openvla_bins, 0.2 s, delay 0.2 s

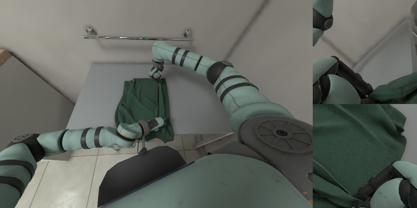R 16 -145 667, 47 55 68, -85 8 52, 0, tips 12 29 105, 17 41 105, 3 43 103. L 35 103 520, 36 24 90, -77 63 14, 0, tips 14 -27 104, 18 -39 104, 3 -37 104. Base. Head -22 52. Camera 732, 5 -51 -86

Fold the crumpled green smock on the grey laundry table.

127 128 128 128 129 128 0 128 128 128 128 128 128 128 128 128 128 128 128 129 128 128 0 128 128 128 128 128 128 128 128 128 128 128 128 128 128
